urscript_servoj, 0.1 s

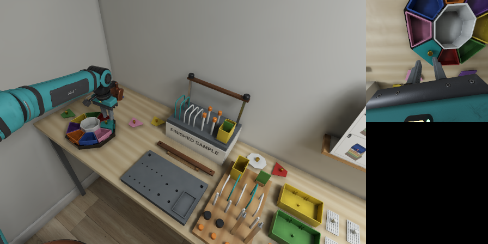R joints 8 9 96 0 75 8, 734 -88 95, -1 0 -100, 27 96 0, 29. Base. Camera 45 -512 764, 73 5 -68, 13 -99 7
servoj([0.1311, 0.1549, 1.6786, 0.0031, 1.3107, 0.1388])
rq_move(189)
set_base([0.000, 0.000, 0.0000])

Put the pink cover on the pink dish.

servoj([0.1923, 0.2147, 1.5972, 0.0022, 1.3233, 0.3074])
rq_move(183)
set_base([0.000, 0.000, 0.0001])
